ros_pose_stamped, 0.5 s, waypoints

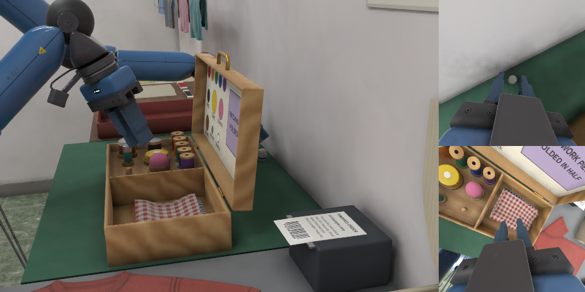R 463 -214 927, 41 -1 -91, 61 -74 28, 22. L 759 74 813, 52 -39 -76, -60 -80 0, 34. Base. Camera 453 -1056 1177, 17 94 -31, 98 -19 -3
right_pose: {position: {x: 0.4627, y: -0.2136, z: 0.9266}, orientation: {x: 0.912, y: 0.352, z: 0.195, w: 0.079}}
right_gripper: {position: 0.0219}
left_pose: {position: {x: 0.7587, y: 0.0739, z: 0.8127}, orientation: {x: 0.891, y: -0.298, z: 0.326, w: 0.108}}
left_gripper: {position: 0.0341}
base: {forward: 0.0000, left: 0.0000, turn_left: 0.000}

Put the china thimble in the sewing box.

right_pose: {position: {x: 0.4935, y: -0.2652, z: 0.9860}, orientation: {x: 0.753, y: 0.584, z: 0.241, w: 0.186}}
right_gripper: {position: 0.0249}
left_pose: {position: {x: 0.7615, y: 0.0654, z: 0.7993}, orientation: {x: 0.891, y: -0.298, z: 0.325, w: 0.108}}
base: {forward: -0.0002, left: 0.0000, turn_left: 0.000}
